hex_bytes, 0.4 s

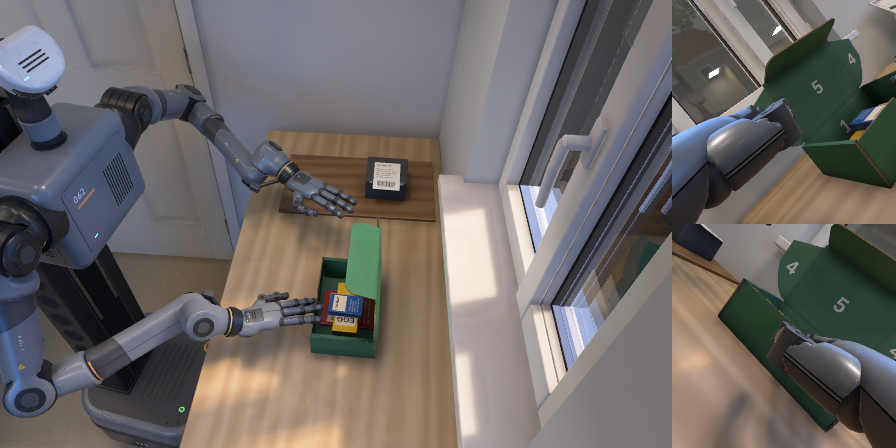R -128 1062 628, 37 92 10, 89 -39 25, 44, tips 61 91 68, 33 144 96, 6 160 92, -22 148 92. L -34 974 904, 43 84 -32, -68 54 49, 41, tips 60 -90 68, 33 -142 96, 6 -154 100, -22 -145 96. Base. Camera 1896, 0 74 67, 100 0 0

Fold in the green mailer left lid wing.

80080080080080080089780F80180080280E7EF8007BB86C8097B784A50E629A207D784C88492C7E17FF7F3800800800800800800800800800800800800
